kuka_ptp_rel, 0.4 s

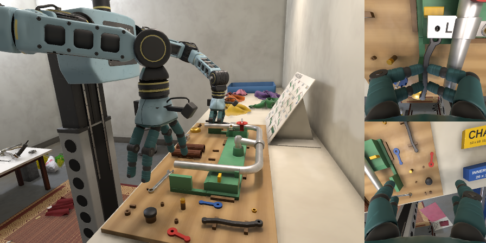R joints 80 83 -92 115 -97 80 -42, 397 -376 164, -1 0 -100, -26 -96 0, 112, tips 19 -66 131, 19 66 131, -19 66 131, -19 -66 131. L joints 70 57 -99 104 -104 70 -42, 415 243 55, -7 0 -100, -3 -100 0, 3, tips 19 10 108, 19 -10 108, -19 -9 108, -19 10 108. Torso joints 749. Base. Camera 585 -776 364, -31 91 -26, 95 30 -6

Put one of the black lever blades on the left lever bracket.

L: PTP_REL {A1 0.10, A2 -0.99, A3 0.30, A4 -1.78, A5 0.60, A6 0.12, A7 -0.93}
L: GRIP(0.0)
